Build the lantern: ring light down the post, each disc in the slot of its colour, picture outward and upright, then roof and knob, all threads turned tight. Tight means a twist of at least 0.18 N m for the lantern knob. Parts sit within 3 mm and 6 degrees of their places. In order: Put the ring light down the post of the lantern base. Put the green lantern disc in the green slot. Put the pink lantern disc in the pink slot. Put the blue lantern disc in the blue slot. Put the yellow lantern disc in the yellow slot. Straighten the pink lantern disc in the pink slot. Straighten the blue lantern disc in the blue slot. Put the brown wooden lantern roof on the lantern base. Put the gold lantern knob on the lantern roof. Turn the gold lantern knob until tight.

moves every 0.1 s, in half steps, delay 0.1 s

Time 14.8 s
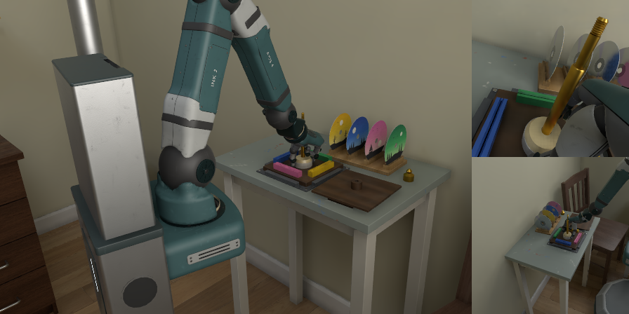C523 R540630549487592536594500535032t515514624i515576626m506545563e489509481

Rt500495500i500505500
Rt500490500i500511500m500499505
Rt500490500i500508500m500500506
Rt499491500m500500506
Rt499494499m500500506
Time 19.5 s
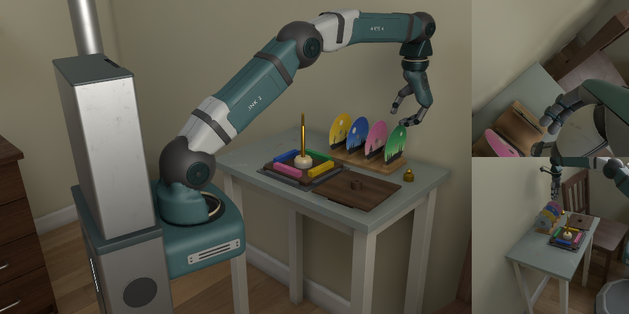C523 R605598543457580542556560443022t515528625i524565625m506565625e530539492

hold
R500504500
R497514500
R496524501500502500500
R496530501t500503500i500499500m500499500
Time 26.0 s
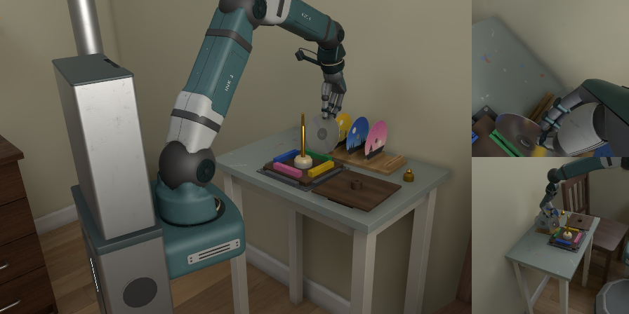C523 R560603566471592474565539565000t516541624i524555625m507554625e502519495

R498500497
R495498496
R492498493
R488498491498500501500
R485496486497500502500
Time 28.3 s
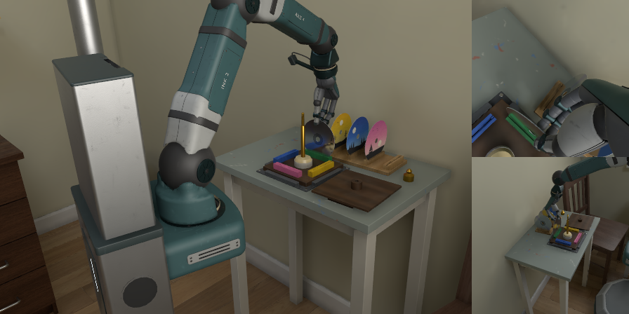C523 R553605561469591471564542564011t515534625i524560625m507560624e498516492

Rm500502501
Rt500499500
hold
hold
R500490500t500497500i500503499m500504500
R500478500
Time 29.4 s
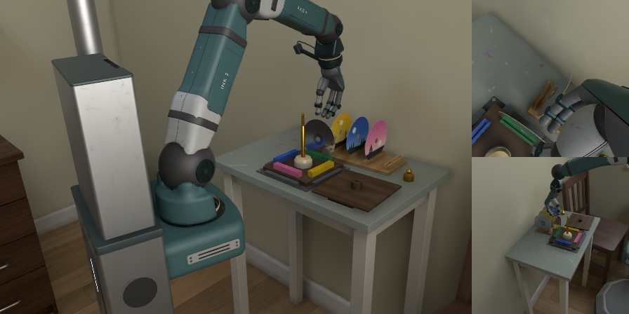C523 R558598560460589479574545550022t515529624i524566626m507566625e500516492

R586492481501586514500
R595492476499594516500
R595494476499596516500
R592494479498592514500
R583494480498584511500
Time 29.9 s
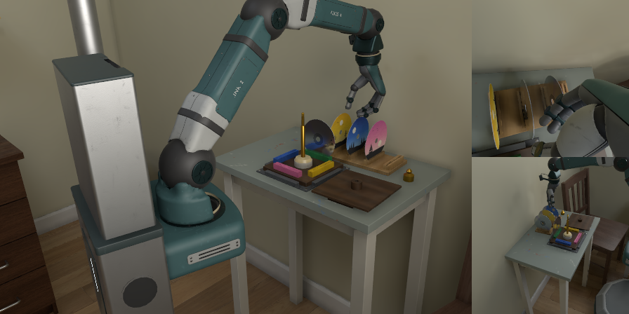C523 R582596556447582521579557479022t515529624i524566626m507566625e515526494

R564500485497572510500
R544508489498556507500
R524514495498538504500
R508516497500524503500
R502510499498512501500
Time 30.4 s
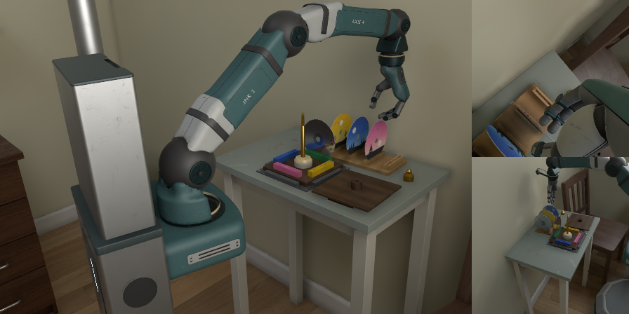C523 R593598554457580542557560444022t515529624i524566626m507566625e523533496

hold
R500500500500500500500
hold
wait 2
R500508500
R500518500
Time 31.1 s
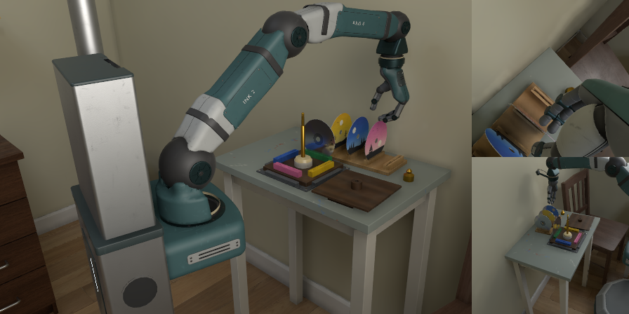C523 R594599554458580543556560443022t515529624i524566626m507566625e523534496

R500528500
R498534501t500504501i500494500m499495500
R500530500
R500522500t500505500i500494500m500495500
R500512500t500506500i500494500m500495500
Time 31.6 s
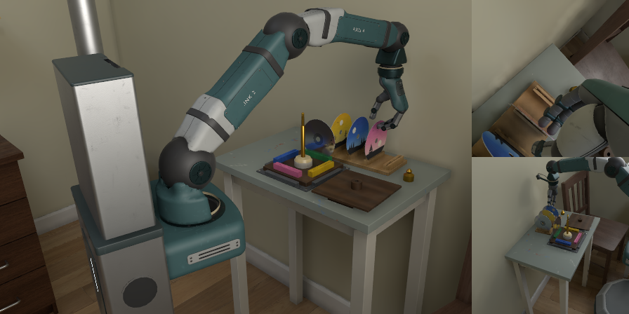C523 R593606554458580543556560443015t515532625i524561626m506561625e524535496

Rt500506500i500494500m500495500
Rt500505500i500493500m500495500
Rt500506500i500494500m500494500
Rt500501499i499498499m500494500
Rt500505498i499496498m500499499
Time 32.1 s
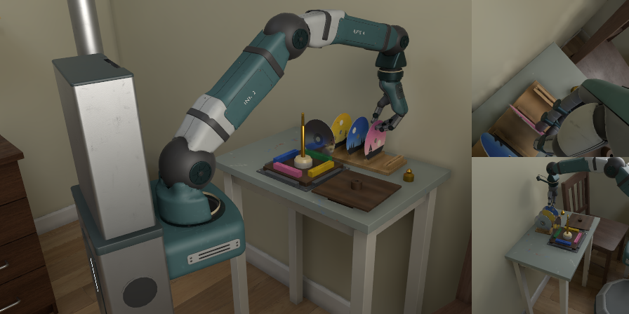C523 R593607554458580543556560443004t515536626i525554627m506555626e524535496

R500500500t500509497i499495498m500498498
Ri500498499
R500498500
R500494500
R500488500
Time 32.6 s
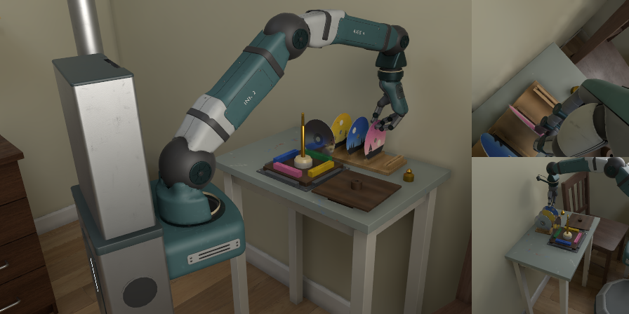C523 R594607554458580543556560443003t515535625i524551626m507554625e524535496

R500486500
R500488500
R502492496
R508498491
R515502484
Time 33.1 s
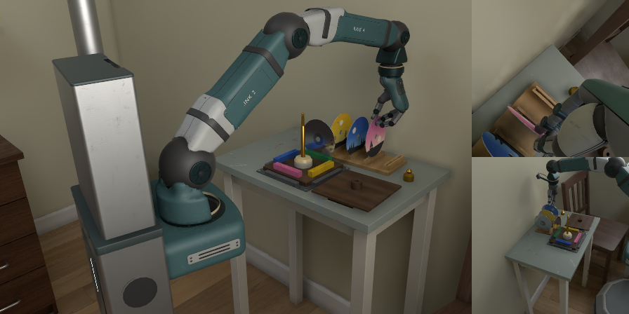C523 R594604554458580543556560443002t515536625i524551626m507554625e524534496

R523504478
R527508472
R528512471t502507498m499498499
R528516471
R525516474
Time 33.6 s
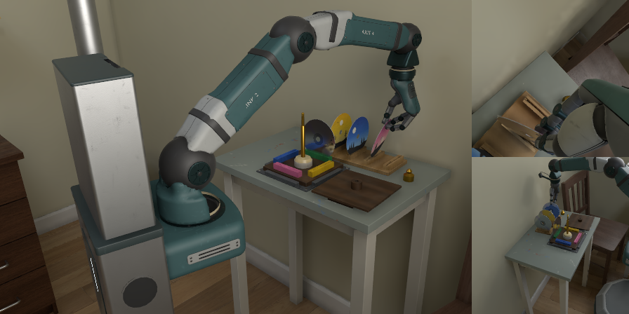C523 R601606547458580543556560443000t514538624i524550625m506554625e528537493

R519502478
R510484487
R501470494500494500500i500501500m500497498
R493464498500484503500
R480468500498466507500
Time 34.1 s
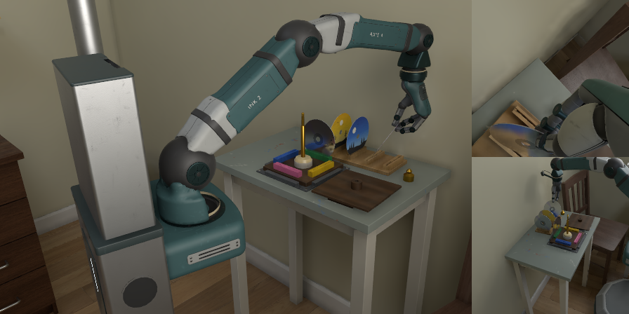C523 R604603543456580541558560445000t515539624i523550625m506554625e529538492

R468472501497446510500
R457470500497428512500
R449466498499416516500
R444466499500410517500
R442470499502408519500
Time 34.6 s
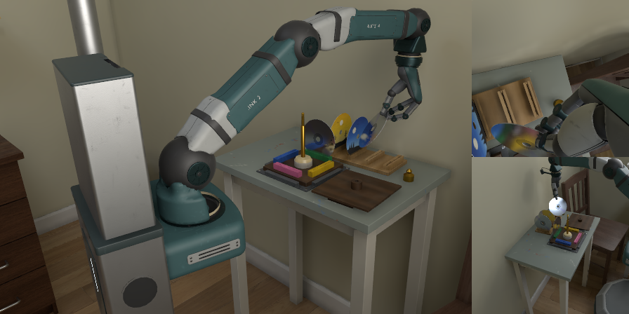C523 R592594541433574504573567485000t515539624i523550625m506553624e528538495

R436476498505406516500
R433480498506404515500
R429484496509404516500
R428490494511404514500
R425492494512402513500
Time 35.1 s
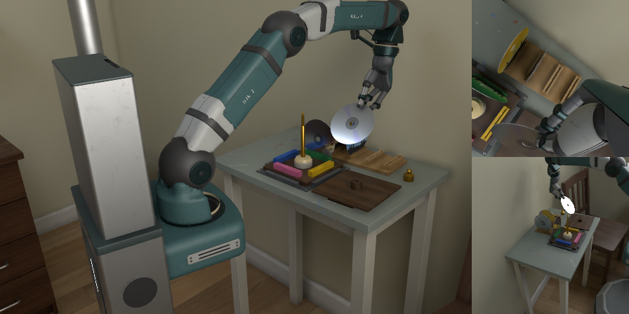C523 R574588539445566449546575548000t515539624i523550625m506553624e518530496

R421494492512400513500
R423498490514400512500
R423498488514402512500
R421498484512400513500
R422500483512400513500
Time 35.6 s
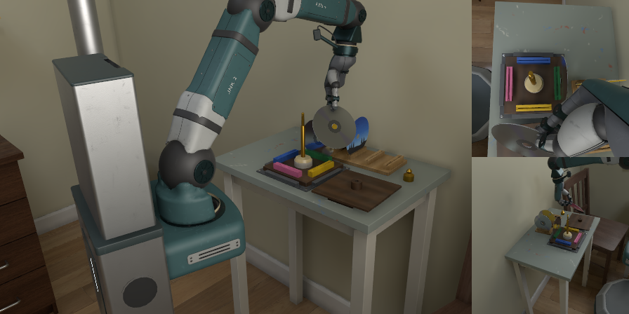C523 R556588536493570429485569570000t515539624i523550625m506553624e504518492

R424504482514400512500
R426506481514400509500
R429512478514400509500
R433516478515400506500
R436522478516402505500
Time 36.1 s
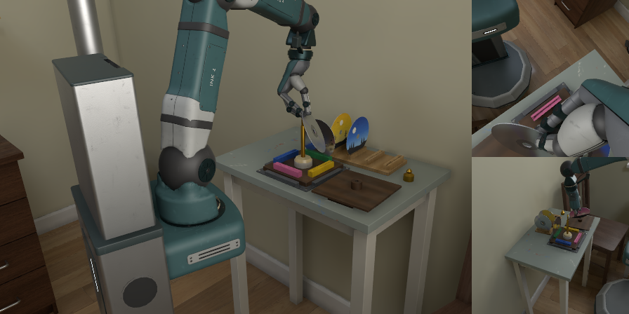C523 R535590532547581464422557526000t515539624i523550625m506553624e482507477

R438526477517402502500
R440530477516404501500
R446530478516410498500
R457528482512426496500
R469524488508446497500
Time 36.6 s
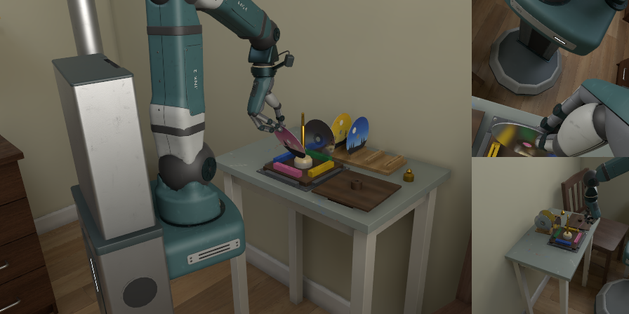C523 R519598529553581525428558463000t515539624i523550625m506553624e469504458

R484524495503468498500
R493522498502484499500
R497512500
R497504500
hold
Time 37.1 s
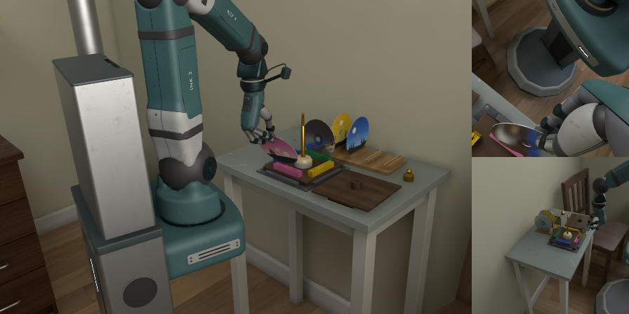C523 R515603528547580538438560450000t515539624i523550625m506553624e467504456

hold
R501504502500510500500
R498506504500520500500
R496508505500522500500
R498506504500520500500
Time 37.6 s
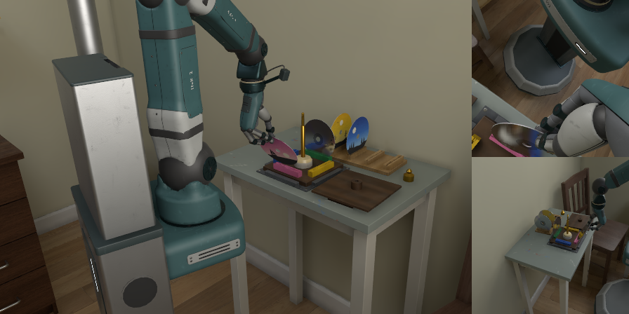C523 R514604529550580533433560456000t515539624i523550625m506553624e468504458

R498504501500514500500
hold
R500500500
hold
hold
R502504499
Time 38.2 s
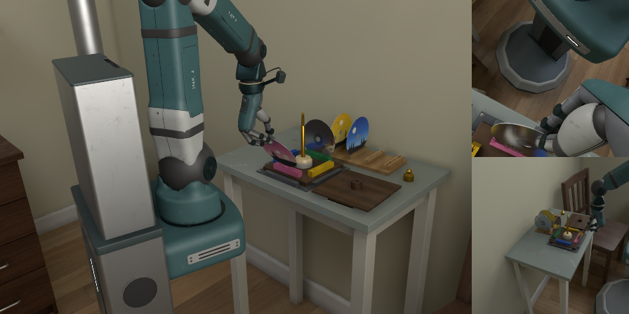C523 R514605529553580529430560461000t515539624i523550625m506553624e469504459

R502506499
R500508500
R500508500
R500506500
R500504500500498500500
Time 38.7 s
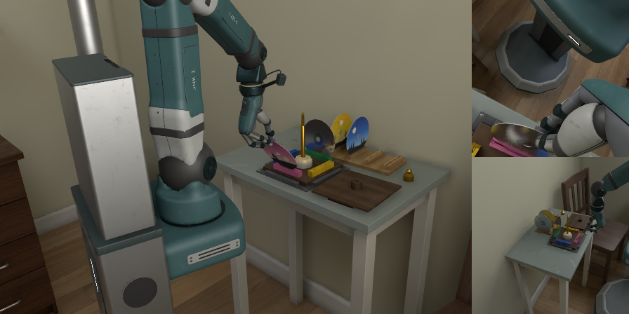C523 R515607529553580529430560461000t515539624i523550625m506553624e469504460

R503502500500494500500
R506500501500492500500
R511496504502494499500
R517492510505496496500
R525490516509498496500
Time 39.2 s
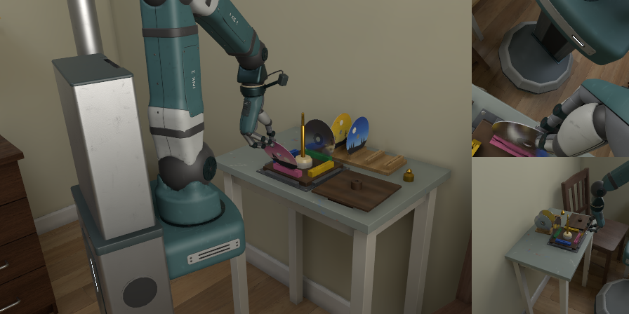C523 R516606530552579532432561459000t515539624i523550625m506553624e469504460

R530488523511500494500
R535490526510500493500
R535494526508500494500m500499500
R528500521506500495500
R520506513
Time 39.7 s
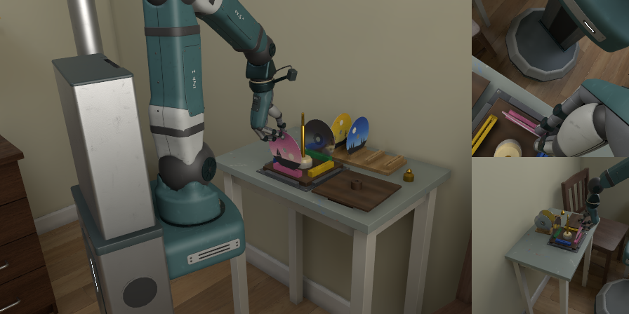C523 R524603536555574539436567463003t514534625i523549625m506554624e471504463

R509508506503500498500
R504508502
R502508499
R502508499
hold
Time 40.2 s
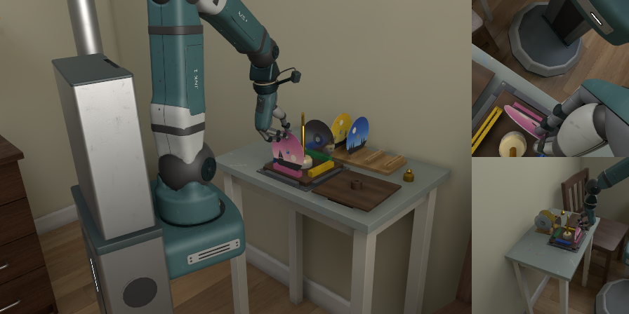C523 R526605537556573540436568464004t514533626i523549625m506555625e472504464

R503502500
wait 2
Rt502509498i501504501m500498500
Rt501503499i500501500m500499500
Rt500499500m500501500
Rt500497500i501506502m500504500
Rt500496500i500507502m500506500
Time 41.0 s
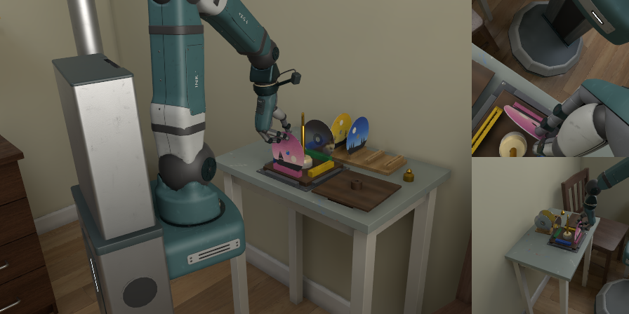C523 R526606537556573540437569464007t513531626i523549625m506556625e472504464

Rt501496499i500513501m500506501
Rt502500499i500511500m500503501
Rt501502499i500507499
Rt501503499i501503499
hold
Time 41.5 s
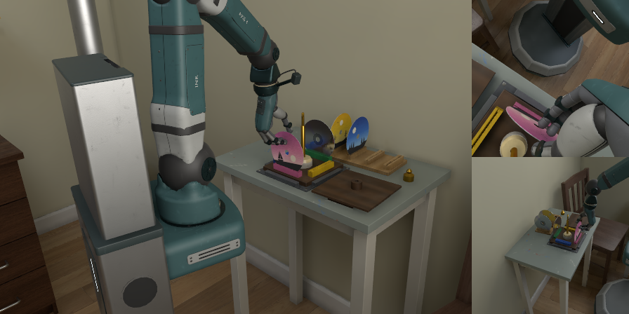C523 R526606537556572540437569464017t515530625i523562626m506561626e472504464

Rt500502500
Rt500501500
hold
hold
R500488500t500497500i500503500m500504500
R500474500
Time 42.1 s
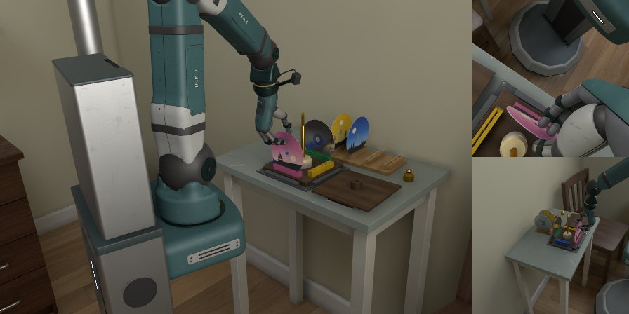C523 R526605537556573540437569464016t515531624i524563626m506562626e472504464

R500466500500506500500
R500460500500516503500
R500456503501532504500
R499456506502550506500
R503452510503568508500
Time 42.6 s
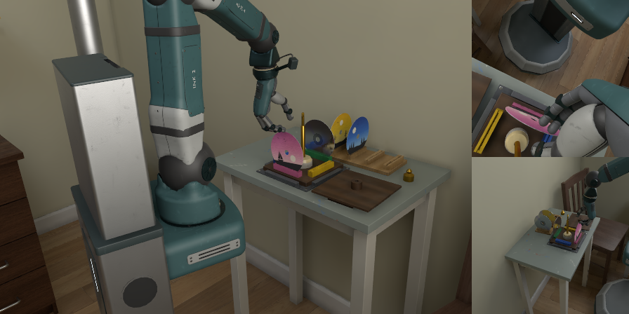C523 R526594537562574527428567481022t515529624i524565626m506565626e470504461

R508450514502580509500
R518456517502586509500
R526464521503588508500
R534472522503590508500
R542478526502594509500
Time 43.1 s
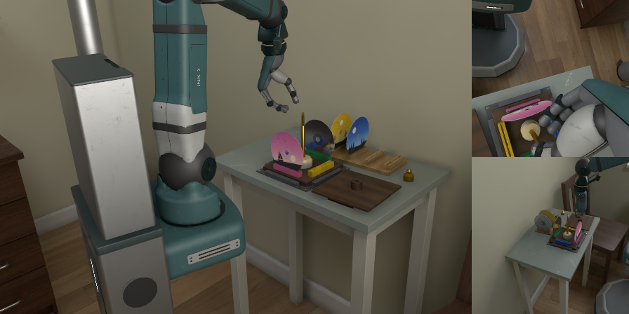C523 R530583540559579483430561536022t515529624i524565626m506565626e474504467

R552486529503596508500
R560494530502596506500
R562498529502596506500
R564500529502596506500
R566500528504598505500
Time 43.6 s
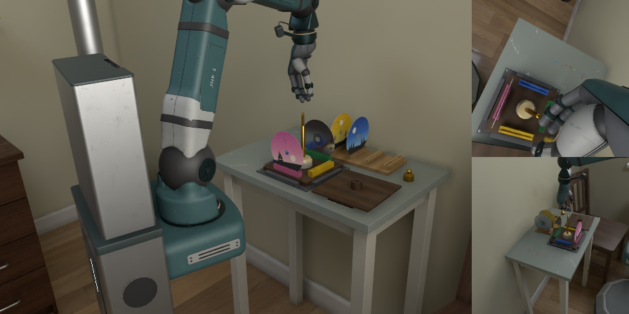C523 R544581547518582446483557580022t515529624i524565626m506565626e487509482

R566500525504598505500
R565500524502596503500
R564502522502594503500
R561506522502594503500
R559510518501594504500
